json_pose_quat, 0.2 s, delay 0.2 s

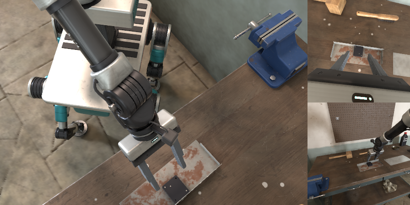R 539 341 971, 34 36 -87, 74 -67 1, 74. Camera 690 327 1742, -40 -6 -92, -15 99 0
{"arm": {"position": [0.539, 0.341, 0.971], "rotation": [0.101, -0.883, -0.393, -0.235], "gripper": 0.074}}

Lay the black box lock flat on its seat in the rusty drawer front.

{"arm": {"position": [0.525, 0.326, 1.015], "rotation": [0.101, -0.883, -0.394, -0.233]}}
